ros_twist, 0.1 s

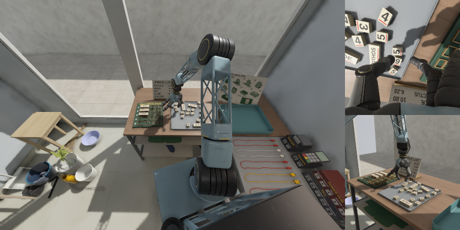R 748 -69 73, 1 3 -100, 3 100 3, 39, tips 0 -32 176, 30 122 159, 0 30 178, -30 124 157. Camera 12 182 908, 60 -18 -78, -29 -96 0

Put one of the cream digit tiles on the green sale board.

twist: {linear: {x: -0.013, y: -0.032, z: -0.041}, angular: {x: -0.03, y: -0.02, z: -0.17}}
gripper: {position: 0.039}
thumb: {thumb_x: 0.000, thumb_y: 0.000, thumb_z: 0.000}
index: {index_x: 0.000, index_y: 0.000, index_z: 0.000}
middle: {middle_x: 0.000, middle_y: 0.000, middle_z: 0.000}
ring: {ring_x: 0.000, ring_y: 0.000, ring_z: 0.000}
